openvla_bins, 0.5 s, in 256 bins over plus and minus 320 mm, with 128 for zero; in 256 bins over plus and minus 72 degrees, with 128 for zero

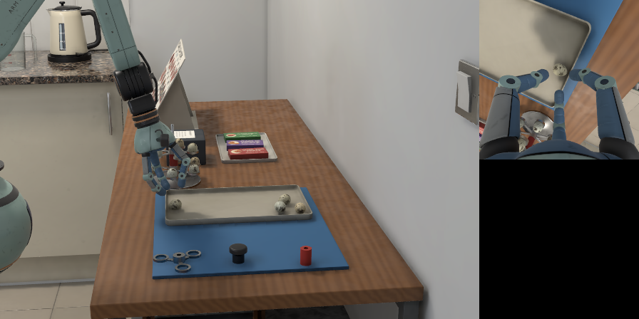R -162 59 1703, 30 93 20, -95 27 16, 38, tips 0 -27 146, 23 14 147, -24 14 147. Base. Camera 637, -1 -95 -30

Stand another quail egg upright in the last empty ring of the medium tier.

129 130 128 128 127 128 69 128 128 128 128 128 128 128 128 128 128 128 128
